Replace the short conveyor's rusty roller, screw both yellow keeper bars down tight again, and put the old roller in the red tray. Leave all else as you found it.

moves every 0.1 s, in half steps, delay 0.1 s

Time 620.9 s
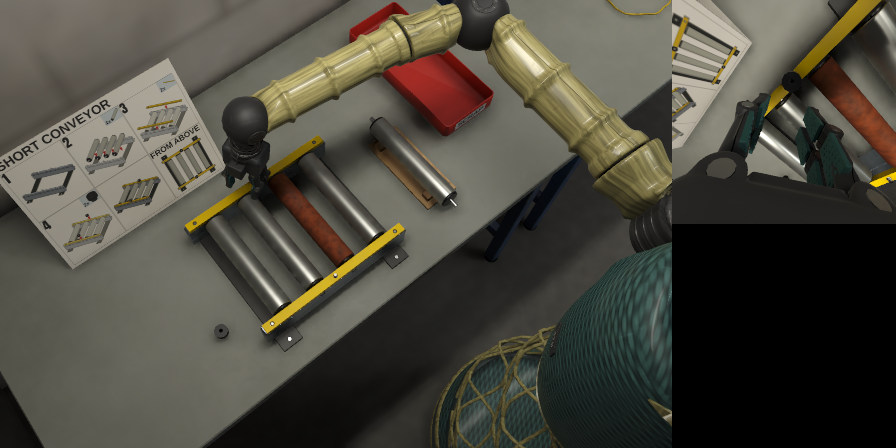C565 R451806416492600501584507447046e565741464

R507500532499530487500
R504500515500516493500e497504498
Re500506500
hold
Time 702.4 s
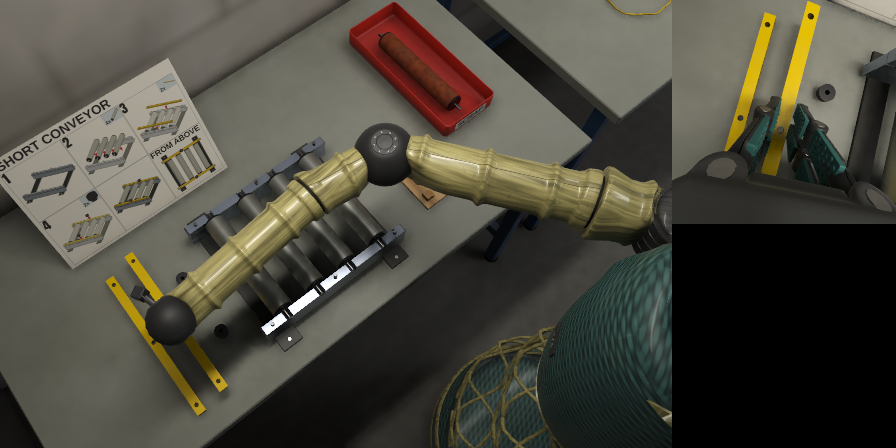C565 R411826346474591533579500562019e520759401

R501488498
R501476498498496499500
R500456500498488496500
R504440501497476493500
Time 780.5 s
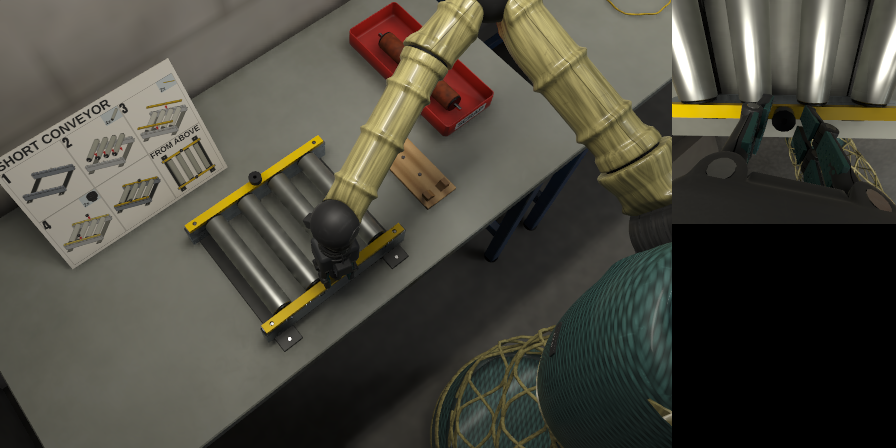C565 R497816365500600500583500556038e563711454

R500500500500398500500
R499502502500398500500
R500500500500398500500
R501500498500398500500
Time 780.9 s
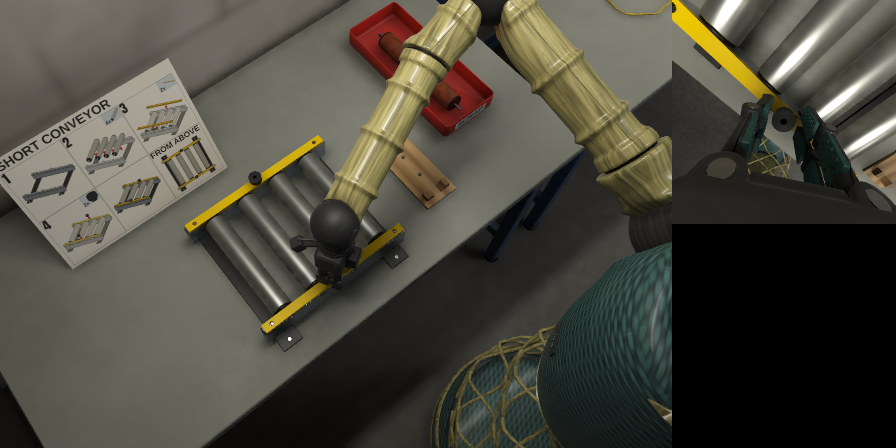C565 R497816365500600500521500598038e563716456

R500498500502396501500
R500500500502396501500e502518508
R501500498500398500500
R501502498500398500500
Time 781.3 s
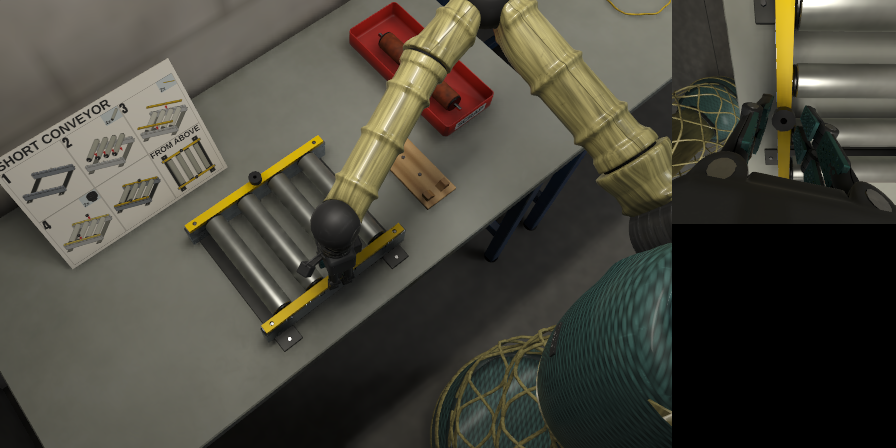C565 R497816365500600500446500584038e564719458

R498500499500398500500
R500500500500396500500
R500500500500396500500e503518509
R500500500502398501500
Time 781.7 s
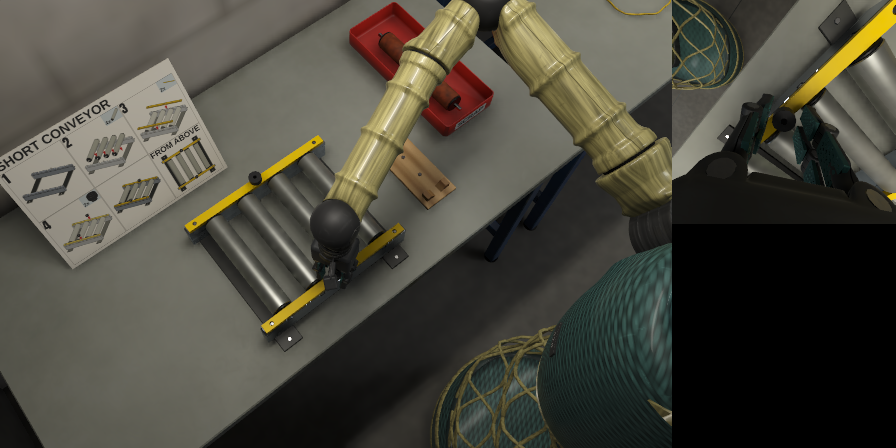C565 R497816365500600500402500521038e564722459

R500500500502398501500
R501498498500398500500
R501500498500398500500e501516506
R500500500502398501500
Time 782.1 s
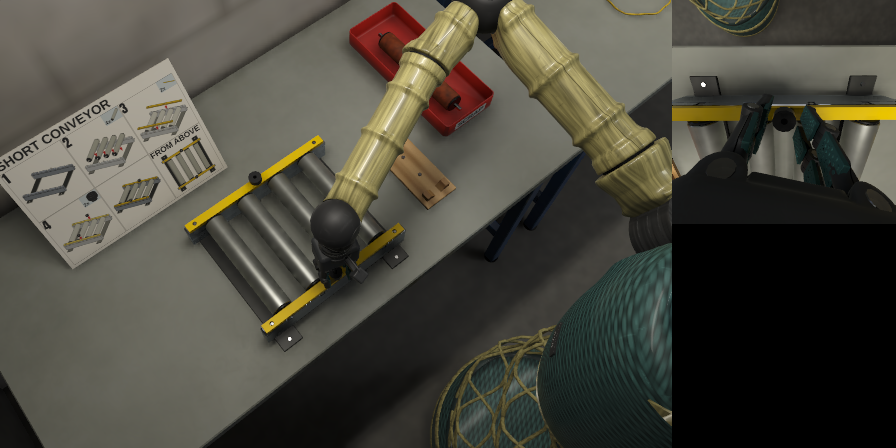C565 R497816365500600500415500447038e564725460

R500500500502396501500
R498500499500398500500e499514502
R501500498500398500500
R500500500502398501500
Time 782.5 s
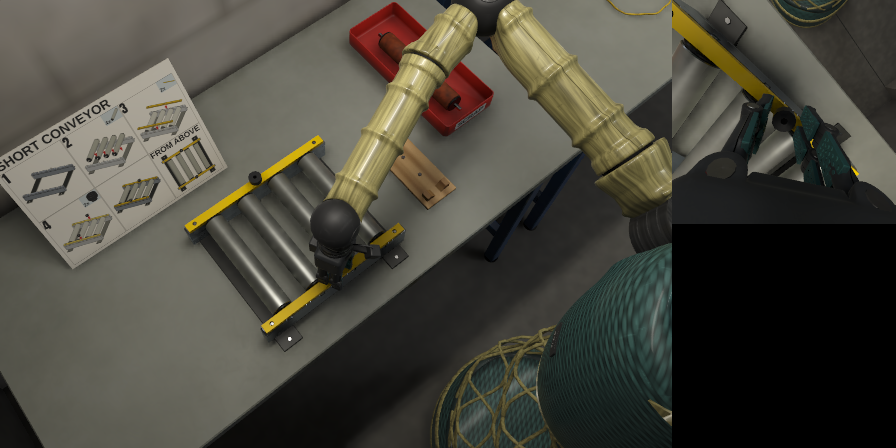C565 R497816365500600500477500403038e564727461

R500498500502398501500e499510502
R499500497500422500461
R500502500500500500500
R500500500500570500500
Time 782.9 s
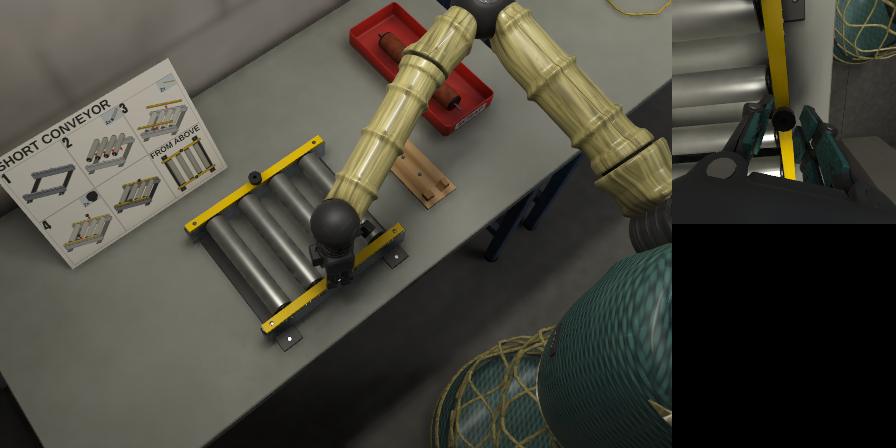C565 R497816365500600500521500402027e564729461

R500498500500598500500e499492497
R500498500500604500500
R500498500498604499500
R500498500498604499500e501490498
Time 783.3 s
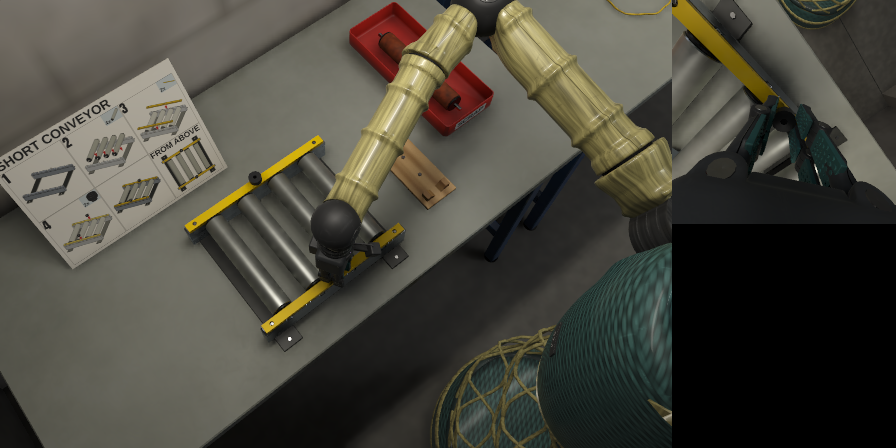C565 R497817365500600500448500415026e564726460

R500498500500602500500
R500498500500602500500
R500498500498604499500e501492498
R500498500498604499500
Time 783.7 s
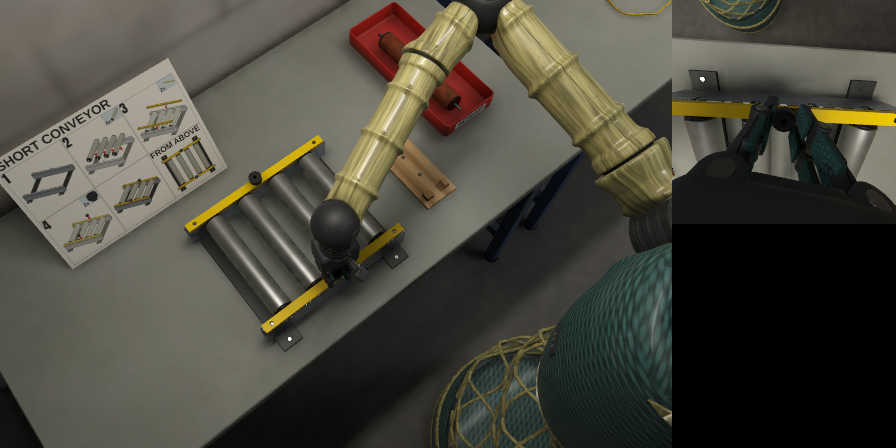C565 R497817365500600500403500477026e564724459

R500498500500602500500
R500498500500602500500e501490498
R500498500500602500500
R500498500500602500500
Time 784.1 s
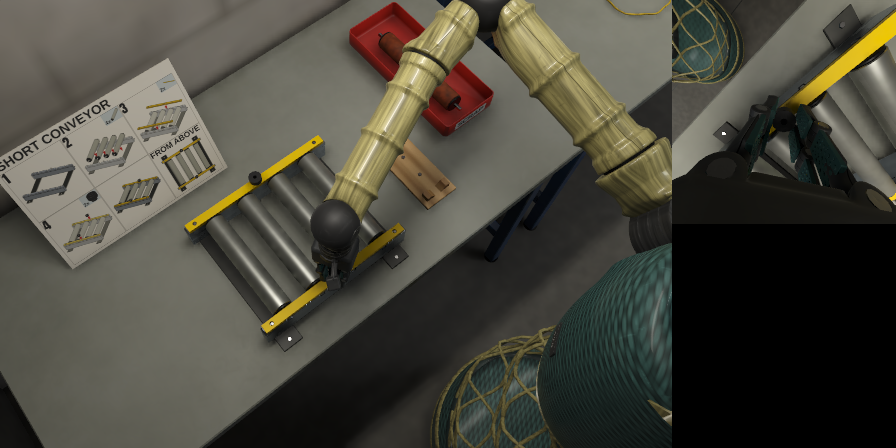C565 R497817365500600500414500551026e564722459

R500498500498604499500
R500498500498604499500e501488496
R500498500498602499500
R500498500498602499500
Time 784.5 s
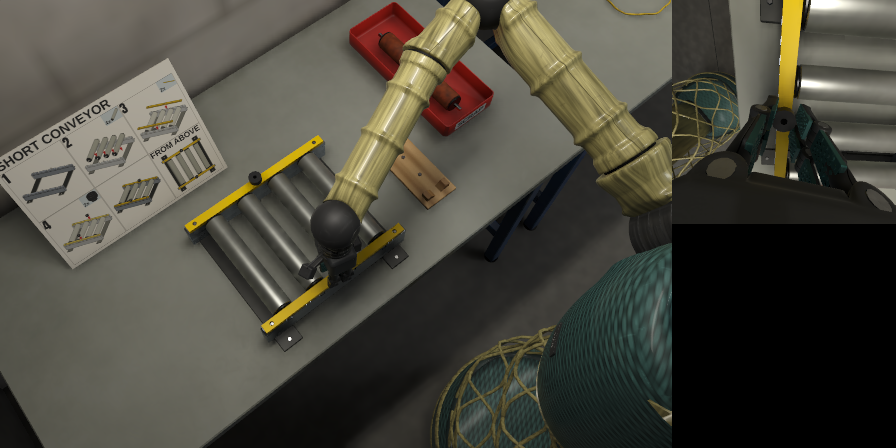C565 R497817365500600500475500597026e563718457

R500498500500602500500e499486494
R500498500500602500500
R500498500498602499500
R500498500498602499500
